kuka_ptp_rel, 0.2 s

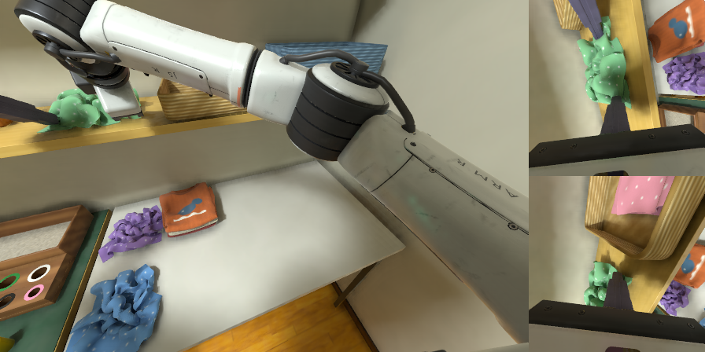R joints 105 -17 -78 51 -125 70 142, 640 206 1231, 76 28 -59, -55 -21 -81, 0. L joints 102 68 -75 107 -114 73 -48, 604 358 1230, 81 3 -58, -58 -2 -81, 0. Torso joints 399. Base. Head -12 40. Camera 153 -18 1377, 75 -16 -64, -21 -98 0

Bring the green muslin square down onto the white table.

R: PTP_REL {A1 -0.20, A2 0.10, A3 -0.15, A4 0.29, A5 -0.15, A6 -0.05, A7 0.23}
L: PTP_REL {A1 -0.18, A2 0.18, A3 -0.05, A4 0.28, A5 -0.12, A6 -0.15, A7 0.16}
